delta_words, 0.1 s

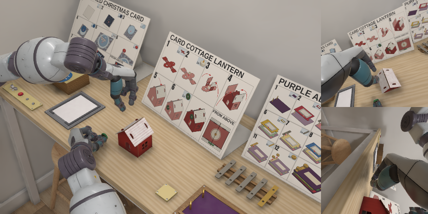R -211 972 1027, 55 47 69, -74 -10 66, 0, tips 21 47 154, 25 66 156, 9 54 88. L -111 828 1042, 11 99 -9, -63 0 -78, 7, tips 21 -38 153, 23 -77 155, 9 -54 93. Base. Camera 1006, 0 63 78, 100 0 0

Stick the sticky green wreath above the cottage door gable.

R right 16 up 10 near 19 tipnear 3 cw 1 tipright 3t501503499i501496499m500500500 L right 9 down 15 near 8 tipaway 0 close 1t500497499i500502499m500500499 B500500500
